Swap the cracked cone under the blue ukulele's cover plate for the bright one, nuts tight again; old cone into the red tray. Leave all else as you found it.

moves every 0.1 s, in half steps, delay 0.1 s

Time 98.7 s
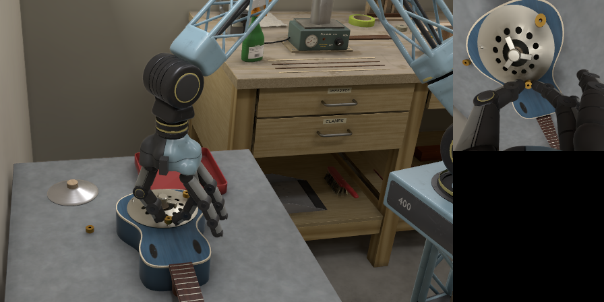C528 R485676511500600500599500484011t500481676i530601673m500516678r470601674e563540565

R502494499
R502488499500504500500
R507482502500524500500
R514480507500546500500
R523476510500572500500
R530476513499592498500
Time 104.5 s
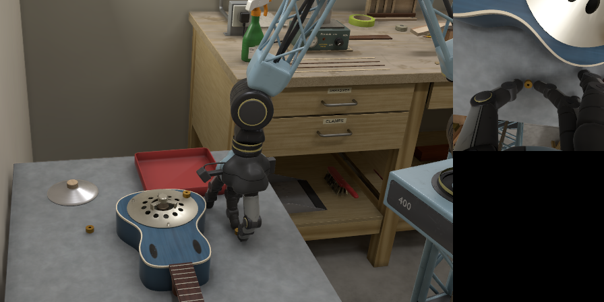C528 R522691527500600500465500594023t500476676i530605671m500522678r470605671e576520527

Rt500498500i500511491r500512491
Rt500502500i500506495m500501500r500509492
R500496500i500506495m500496499r500504496
R500492500t500505499i500501499m500492498r500498501
R500478500500504500500i500495504m500492498r500496503
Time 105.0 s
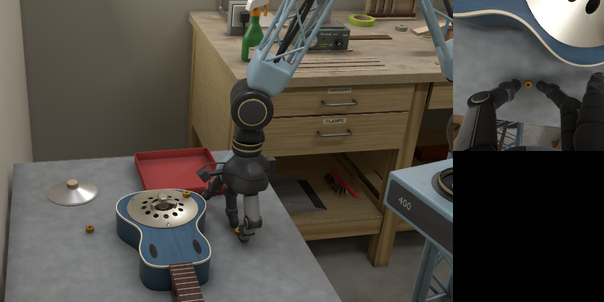C528 R522691527500600500465500594029t500473676i530621660m500525678r470621661e576520527

R499464502500508500500t500504499i500492506m500494499r500496503
R483450506500532500500t500499501i500505495m500504502r500511490
R462442514500566500500t500498501
R448446516499590498500r500513489
R445456518499598498500
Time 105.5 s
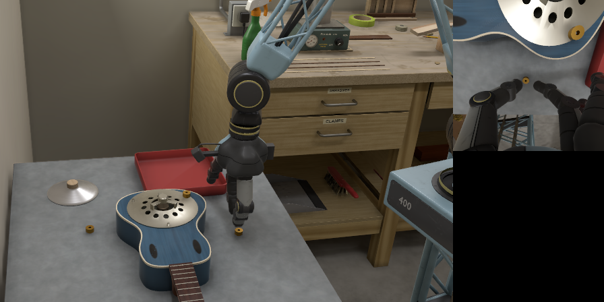C528 R518681529500600500489500599023t500475676i530621659m500521678r470618662e583516524

R445468518499600498500m500501500r500505496
R445476518500600500500r500501499e479508483
R445478518500600500500e477510483
R445480520500600500500e474512480
R447482518500596500500e473514476
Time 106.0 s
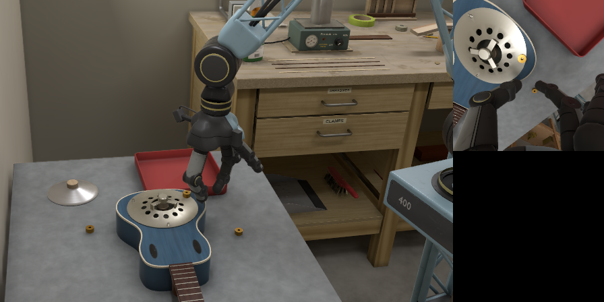C528 R504672534500600500571500571026t500475676i530625656m500524678r470625656e580517518

R451486517500588500500
R460488514500572500500
R471494509500550500500
R485496506500528500500
hold
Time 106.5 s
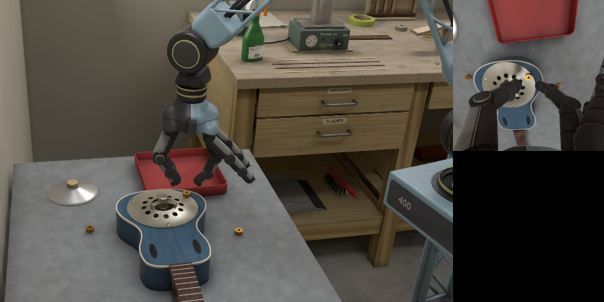C528 R493669538500600500600500507026t500475676i530625656m500524678r470625657e574521513

R499500502501502502500
R500500500
hold
hold
R502508499t500501500m500499500
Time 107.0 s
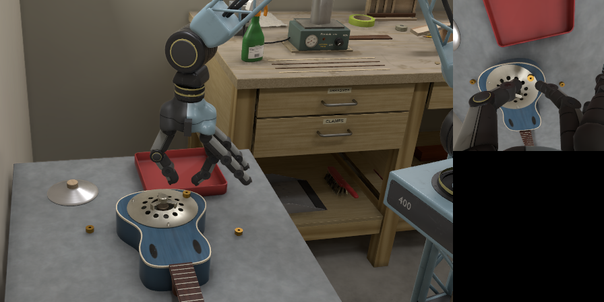C528 R492669538500600500600500503026t500475676i530625656m500524678r470625657e573521512

R504516499t500502499i500499501m500497499r500499501
R506526500t500505499i500497503m500492498r500496504
R506528500t500501500i500500501m500499500r500499500
R502524499t500503499i500498502m500496499r500499501
R500518500t500500501i500501499m500501501r500503497
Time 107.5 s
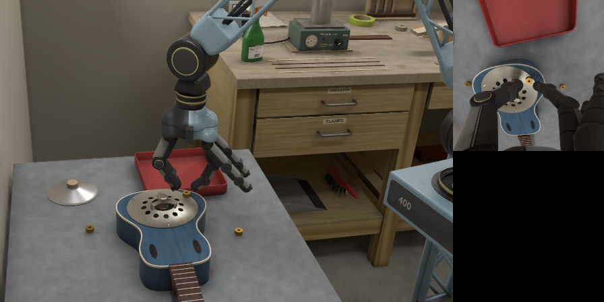C528 R493673538500600500600500503018t500477675i530623658m500519677r470622659e571522512

Rt500503501m500497501r500504496
Rt500503501m500497501r500503497
Rt500505500m500495500
Rt500501499m500498499
Rt500503498i500497503m500494497r500501499
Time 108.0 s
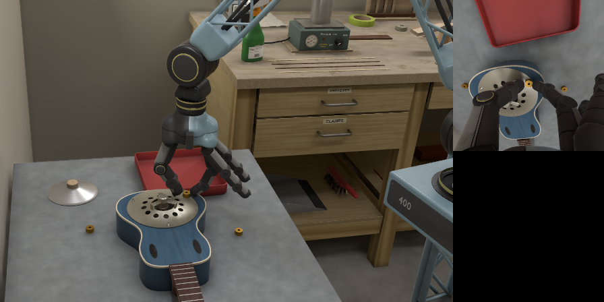C528 R493676538500600500600500503013t500480676i530624657m500517679r470621660e569523512

Ri500493506m500493497r500497502
Rt500503499i500493506m500493497r500494504
Rt500501500i500492506m500497499r500496503
Ri500492506
R500500500500496500500t500501500i500492505
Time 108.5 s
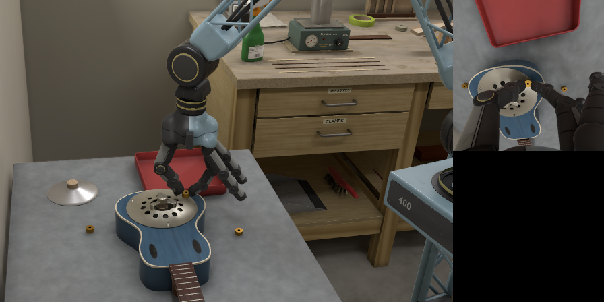C528 R493676538500600500600500503008t500482675i530617663m500514677r470611668e569523512

R500502500500478500500i500493504
R500502500500454500500i500495503
R500502500500430500500t500502499i500496502m500497499
R500504500500416500500i500496502m500496499r500502498e503498536
R500504500500408500500t500503499i500495503r500501499
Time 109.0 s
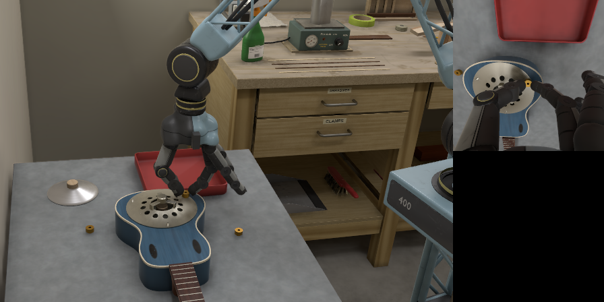C528 R493676538500600500595500532008t500482675i530607670m500514677r470611668e570523515

R500502500500406500500i500496503
R500502500501406502500r500503498
R500502500501406502500i500497502
R500502500500406500500m500495499e504500538
R499502498500406500500
